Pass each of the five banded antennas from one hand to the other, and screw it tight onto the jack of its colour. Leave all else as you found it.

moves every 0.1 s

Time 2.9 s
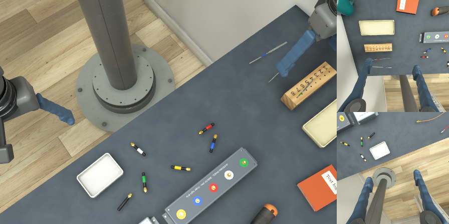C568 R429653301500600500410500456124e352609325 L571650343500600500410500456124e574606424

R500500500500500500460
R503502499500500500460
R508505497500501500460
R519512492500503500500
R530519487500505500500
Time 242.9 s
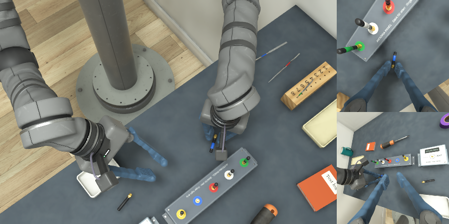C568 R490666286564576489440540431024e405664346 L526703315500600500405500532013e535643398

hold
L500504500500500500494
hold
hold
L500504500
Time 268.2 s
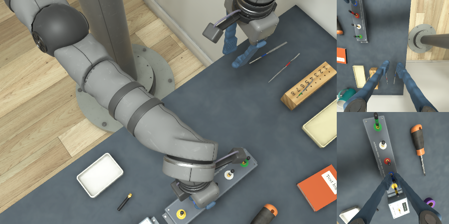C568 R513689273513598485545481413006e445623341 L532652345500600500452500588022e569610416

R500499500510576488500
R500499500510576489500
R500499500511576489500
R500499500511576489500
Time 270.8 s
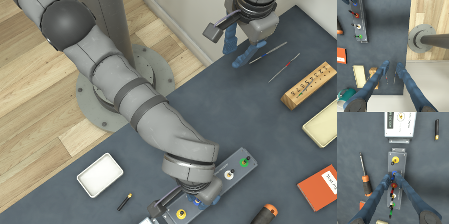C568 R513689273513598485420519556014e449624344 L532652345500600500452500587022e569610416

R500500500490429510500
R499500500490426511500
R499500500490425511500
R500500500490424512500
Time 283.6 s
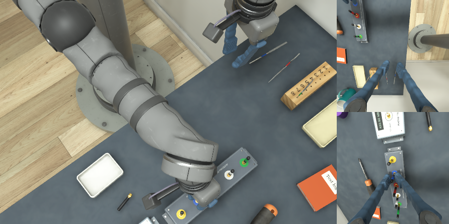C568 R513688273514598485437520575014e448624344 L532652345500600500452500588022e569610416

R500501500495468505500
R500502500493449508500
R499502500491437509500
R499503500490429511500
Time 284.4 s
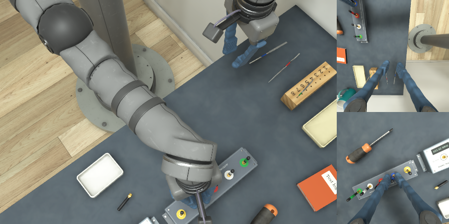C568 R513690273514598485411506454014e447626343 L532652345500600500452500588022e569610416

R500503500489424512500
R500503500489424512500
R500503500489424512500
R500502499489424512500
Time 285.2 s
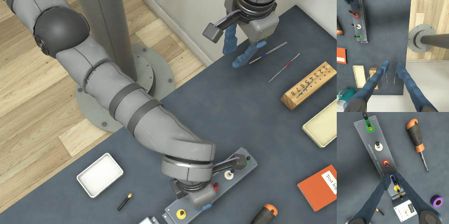C568 R513692273514598485542480412014e445626342 L532652345500600500452500588022e569610416

R500503500489425512500
R500503500489424512500
R500503499489424512500
R500503500489424512500
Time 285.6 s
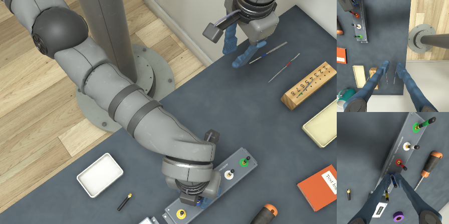C568 R513693273514598485597483482014e445626342 L532652345500600500452500588022e569610416

R500503500489424512500
R500503500489424511500
R500503500489425511500
R500502500490431510500
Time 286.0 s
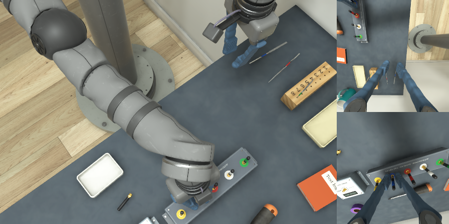C568 R513694273514598485581497559014e444626341 L532652345500600500452500588022e569610416

R500502500491440509486
R500502500494459507500
R500501500496477504500
hold
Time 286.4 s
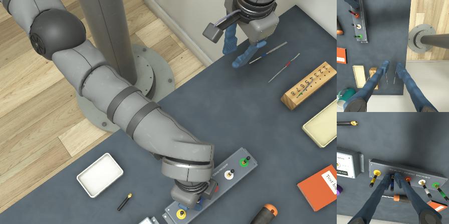C568 R513694273514598484548507588008e444626341 L532652345500600500452500588022e569610416

hold
hold
R500500500501502499500
R501500500502513498500
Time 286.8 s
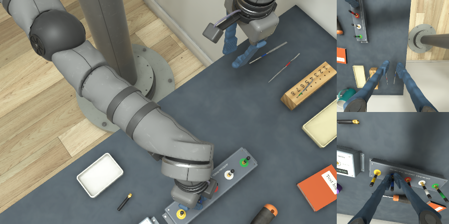C568 R513694273515598484547507588007e443626341 L532652345500600500452500588022e569610416

R501500500504526496500
R501500500506540494500
R501500500507550491500e498501499
R500500500508557490500
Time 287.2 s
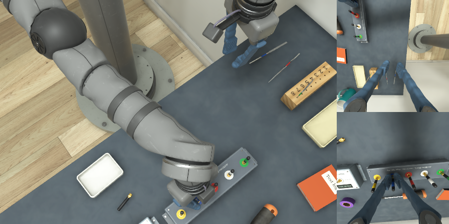C568 R513694272514598484579499562006e444625341 L532652345500600500452500588022e569610416

R500500500509560490500
R500500500509561490500
R501500500509561490500
R501500500509561490500
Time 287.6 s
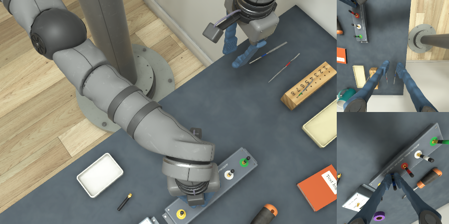C568 R513694273514598484599486502007e444626341 L532652345500600500452500587022e569610416

R501500500509561489500
R501500500509561489500
R500500500509561489500
R500500500509561490500
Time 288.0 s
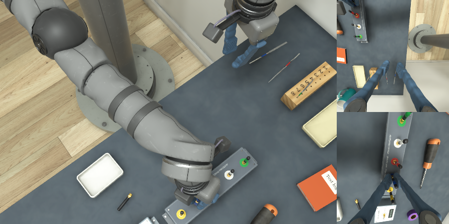C568 R513694273514598484577479440007e444626342 L532652345500600500452500588022e569610416

R500500500509560490500
R500500500509560490500
R500500500509561490500
R500500500509561490500
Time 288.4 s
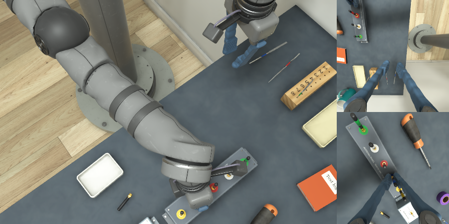C568 R513694272514598485523482404007e445626342 L532652345500600500452500588022e569610416

R500500500509561490500
R500501500509561490500
R500501500508561490500
R500501500508561490500
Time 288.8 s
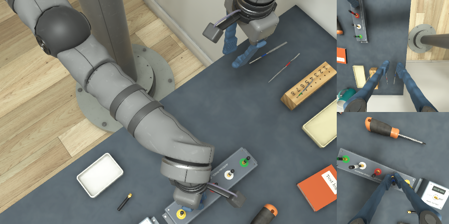C568 R513694272515598485466490406007e446626343 L532652345500600500452500588022e569610416

R500502500509561490500
R500502500509561490500
R500502500509561490500
R500502501509561490500
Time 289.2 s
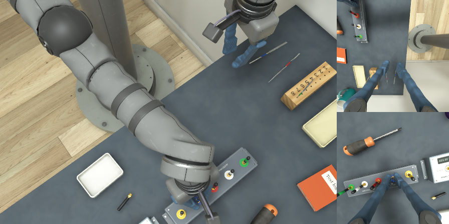C568 R513694272515598484412505453007e446627344 L532652345500600500452500588022e569610416

R500503501510561490500
R500503501510561490500
R500503500510561490500
R500503500509561490500
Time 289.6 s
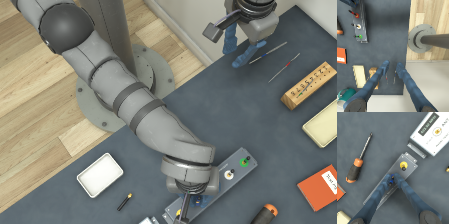C568 R513694272514598484402516508007e447627344 L532652345500600500452500587022e569610416

R501503500509560490500
R501503500508555490500
R501503500507548491500
R500503500505534494500
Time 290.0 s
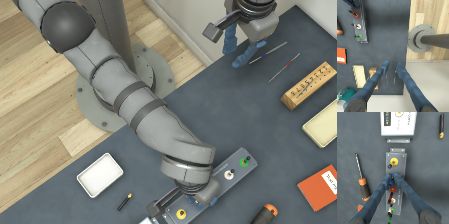C568 R513694272514598484429521567007e448626345 L532652345500600500452500588022e569610416

R501502500
hold
hold
hold
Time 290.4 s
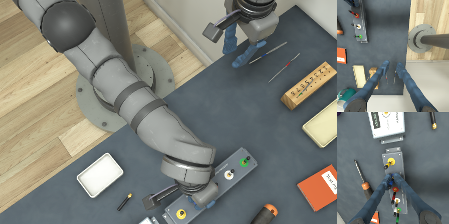C568 R513694272514598484438521576006e448626345 L532652345500600500452500588022e569610416

hold
R500500500500500500500
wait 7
R500500500500500500511
hold
hold
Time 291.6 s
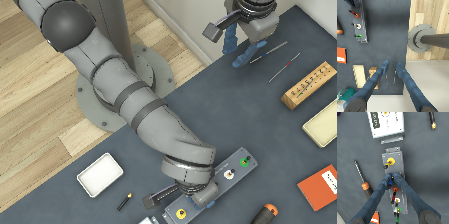C568 R513694272514598485438521576007e448625345 L532652345500600500452500587022e569610416

hold
hold
hold
R500499500
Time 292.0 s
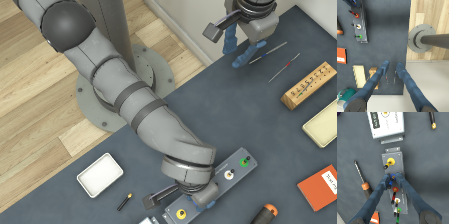C568 R513694272514598485438521576018e448625345 L532652345500600500452500588022e569610416

R501495500
R501488500499499499500
R501475500
R499463501500499499532
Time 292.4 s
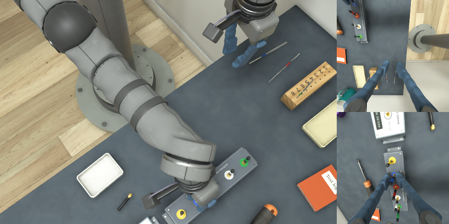C568 R513690272515598484438522575018e448627346 L532652345500600500452500588022e569610416

R497451503500500500500
R494443506
R490440511e507503508
R485440516e504507507
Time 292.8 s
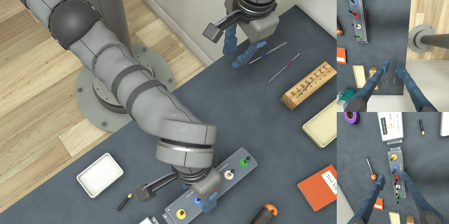C568 R511673274515597484438522575050e451628348 L532652345500600500452500588022e569610416

R482445520e501510506
R481452521e504508508
R484462518
R487473513
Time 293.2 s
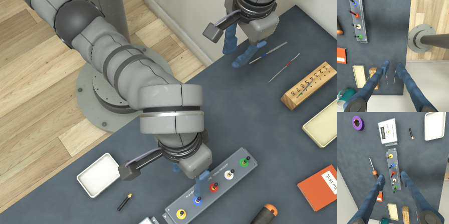C568 R506658280515597483438523575050e451632351 L532652345500600500452500588022e569610416

R492484508
hold
hold
hold
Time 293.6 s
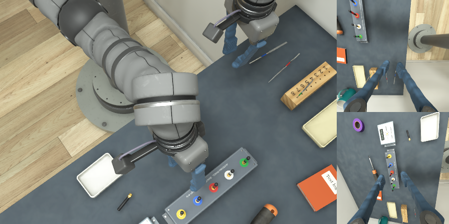C568 R505655282515598484438522575050e453631353 L532652345500600500452500587022e569610416

hold
hold
hold
hold
